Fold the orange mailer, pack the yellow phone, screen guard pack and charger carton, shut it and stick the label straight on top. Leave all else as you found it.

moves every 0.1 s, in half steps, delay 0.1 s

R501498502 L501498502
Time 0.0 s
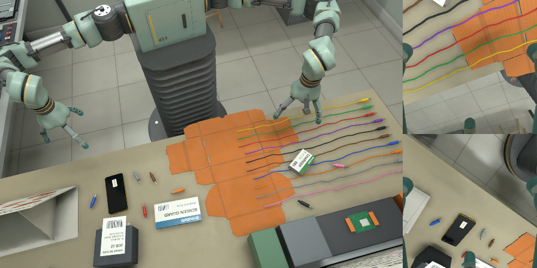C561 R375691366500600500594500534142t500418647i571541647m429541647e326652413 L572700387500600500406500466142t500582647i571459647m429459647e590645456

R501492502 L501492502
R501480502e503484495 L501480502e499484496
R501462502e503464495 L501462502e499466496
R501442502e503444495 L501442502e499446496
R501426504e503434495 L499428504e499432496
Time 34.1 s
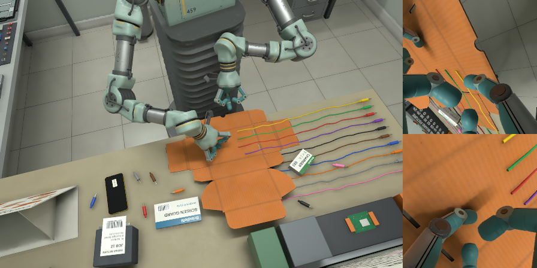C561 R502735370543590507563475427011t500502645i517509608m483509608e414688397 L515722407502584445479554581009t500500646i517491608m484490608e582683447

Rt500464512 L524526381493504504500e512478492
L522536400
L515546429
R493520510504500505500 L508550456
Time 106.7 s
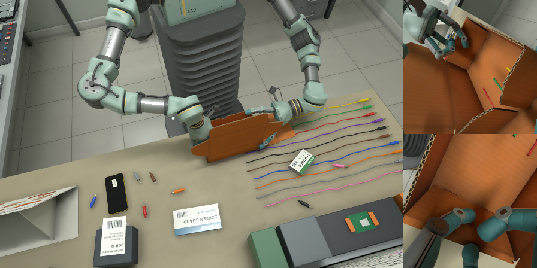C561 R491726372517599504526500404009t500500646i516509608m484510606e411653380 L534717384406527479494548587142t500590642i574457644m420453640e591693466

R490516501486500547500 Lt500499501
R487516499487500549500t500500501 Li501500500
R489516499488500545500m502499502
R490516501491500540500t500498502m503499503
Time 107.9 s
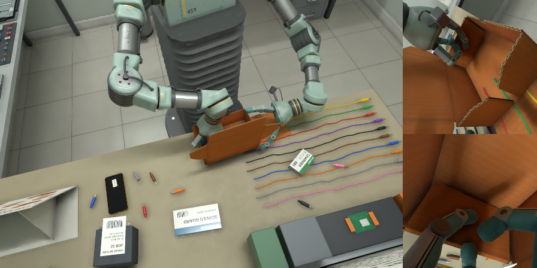C561 R489726371478597492526498404011t500502646i516509608m483509609e436645375 L534717384406527479494548587142t500598636i584451636m415451636e591693466

Rt500493503m505500499
R493512504m505500498
Rt500493504
Rm506501498
R495512505t500493504
R498512507505498496500
R500516506507498494500
R502522506506498492500t500493504
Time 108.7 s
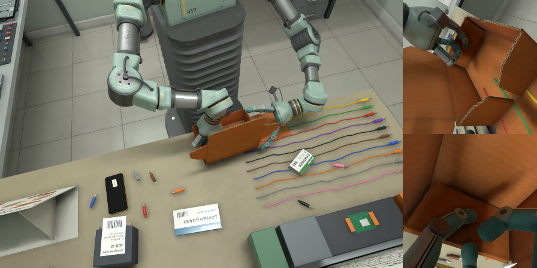C561 R489726371478597492526498403009t500501646i516509608m484509608e436645375 L534717384406527479494548587142t500598636i585451636m415451636e591693466

R500528508
hold
hold
hold
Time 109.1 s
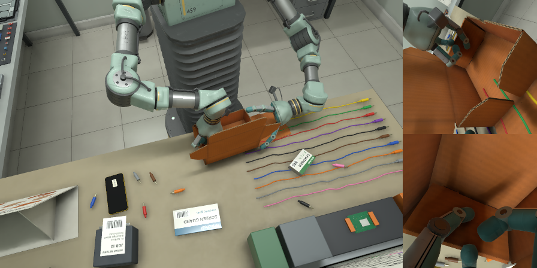C561 R490727371481598492526497404010t500498648i516509608m484509606e434646376 L533716384406527479494548587142t500598636i585451636m415451636e591693466

Rt500497501
hold
Rt500498501m506501502
Rt500499500
Rm507502502
Rt500500499m507502503
Rt500501500
Rt500501500m508502504
Rt500502500
Rt500502499m508502504 L499500498
Rm508502505
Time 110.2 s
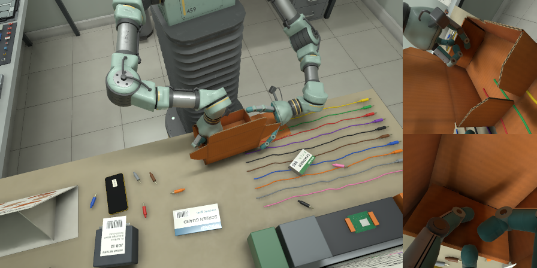C561 R490727371481598491526496404010t500498648i516509608m484509607e435646376 L534716384406527479494548587142t500598636i585451636m415451636e591693466

R498526507t500503499
Rt500502499m508502505
Rt500502499
Rm507502505
Rt500502499
Lt500502499i502499499m498499499
Rt500501499 Lt500511491i510494493m489494493
hold
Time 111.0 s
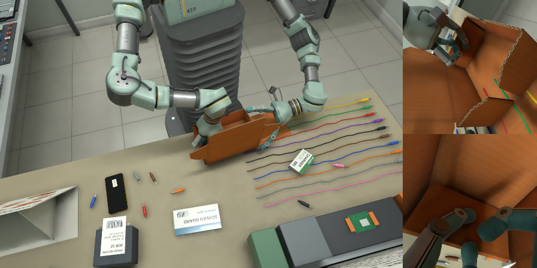C561 R489727371480598490526496404008t500501647i516509608m485508608e435646376 L534717384406527479494548587142t500599636i585450636m415451636e591693466

Rm506503504 Li508496494
hold
Rt500499500
hold
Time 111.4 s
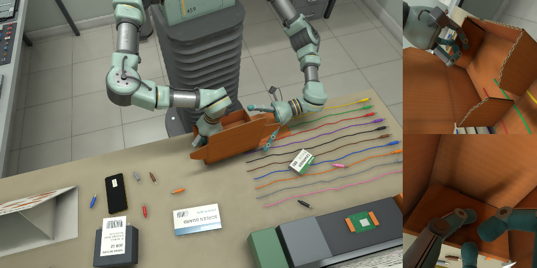C561 R489727371480598490526496404008t500501646i516509608m485508608e435645376 L534716384406527479494548587142t500609627i596445629m404445629e591693466

Rt500499501 L514498504
Rm506504504 L537496512
Rm505504504 L567492523
L590486531
L591480535499500490500
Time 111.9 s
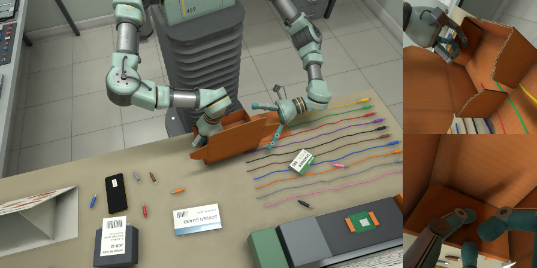C561 R489727371480598490526496404008t500501646i516509608m485509608e435645376 L541716386406527479494548587142t500609627i596445629m404445629e594691468

L580474531499498475500
L561468526497498461500
L548462522500498454500
Rm505504504 L539456520498498451500
